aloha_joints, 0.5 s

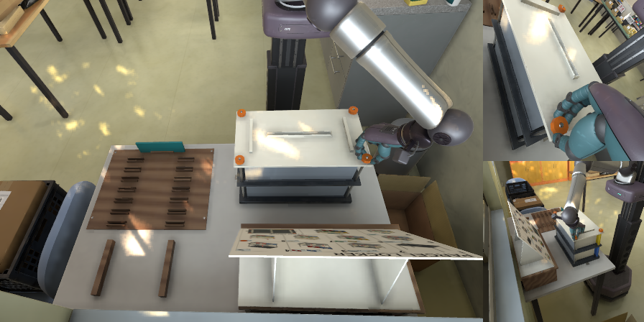R joints -4 82 50 58 127 -99 9, 526 181 253, 0 0 -100, -75 -66 0, 18, tips 13 28 123, 25 61 125, 5 62 125, -10 43 56, -22 42 51. Torso joints 924. Base. Camera 999 -123 917, -57 -6 -82, -3 100 -6
[-0.068, 1.427, 0.875, 1.017, 2.216, -1.726, 0.154, 0.19, 0.013, 0.028, 0.123, 0.025, 0.061, 0.125, 0.005, 0.062, 0.125, -0.010, 0.043, 0.056, -0.022, 0.042, 0.051, 0.924, 0.000, 0.000, 0.000]

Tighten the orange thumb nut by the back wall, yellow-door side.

[-0.054, 1.438, 0.885, 0.987, 2.266, -1.732, 0.235, 0.03, 0.024, 0.061, 0.109, 0.021, 0.045, 0.119, 0.005, 0.044, 0.116, -0.010, 0.044, 0.056, -0.021, 0.041, 0.052, 0.924, 0.000, 0.000, 0.000]
